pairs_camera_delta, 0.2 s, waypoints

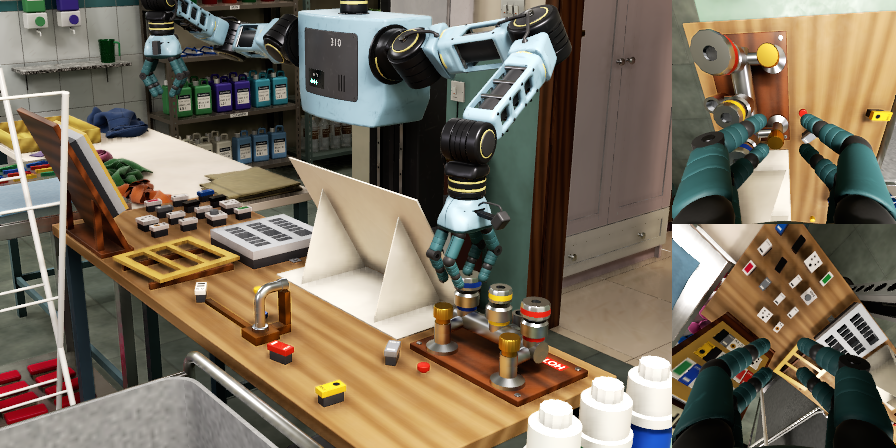R -412 -324 2090, 1 95 31, 99 4 -15, 27, tips 19 -22 131, 19 22 131, -19 22 131, -19 -22 131. L 207 81 1397, 1 95 31, -84 18 -51, 34, tips 19 25 131, 19 -26 131, -19 -25 131, -19 25 131. Base. Camera 684, -1 -95 -31

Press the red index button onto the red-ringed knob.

R: position x=+0 y=+0 z=+0 thumb thumb_x=+0 thumb_y=+0 thumb_z=+0 index index_x=+0 index_y=+0 index_z=+0 middle middle_x=+0 middle_y=+0 middle_z=+0 ring ring_x=+0 ring_y=+0 ring_z=+0 | L: position x=-21 y=+31 z=-2 rotation rx=-0.7 ry=-33.3 rz=-10.7 thumb thumb_x=+0 thumb_y=+0 thumb_z=+0 index index_x=+0 index_y=+0 index_z=+0 middle middle_x=+0 middle_y=+0 middle_z=+0 ring ring_x=+0 ring_y=+1 ring_z=+0 | base forward=+0 left=+0 turn_left=+0.0
